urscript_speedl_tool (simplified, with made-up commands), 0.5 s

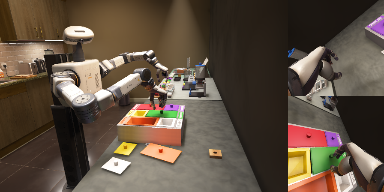R 55 347 990, -1 100 1, 82 0 58, 32, tips 15 23 124, 24 71 125, 6 70 125, -10 40 65, -22 39 59. L 131 290 1417, 0 100 -1, -96 0 26, 29, tips 11 -14 124, 21 -72 125, 6 -44 74, -9 -40 66, -22 -39 60. Base. Camera 1282, -2 27 96, 100 6 0

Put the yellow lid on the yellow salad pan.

right: speedl(in_tool([-0.038, -0.235, 0.022, 0.01, 0.00, -0.46]), a=5)
right: rq_move(169)
right: set_thumb([0.000, 0.000, 0.000])
right: set_index([0.000, 0.000, 0.000])
right: set_middle([0.000, 0.000, 0.000])
right: set_ring([0.000, 0.000, 0.000])
right: set_little([0.000, 0.000, 0.000])
left: speedl(in_tool([0.000, 0.000, 0.000, 0.00, 0.00, 0.00]), a=5)
left: rq_move(178)
left: set_thumb([0.000, 0.000, 0.000])
left: set_index([0.000, 0.000, 0.000])
left: set_middle([0.000, 0.000, 0.000])
left: set_ring([0.000, 0.000, 0.000])
left: set_little([0.000, 0.000, 0.000])
set_base([0.000, 0.000, 0.000])
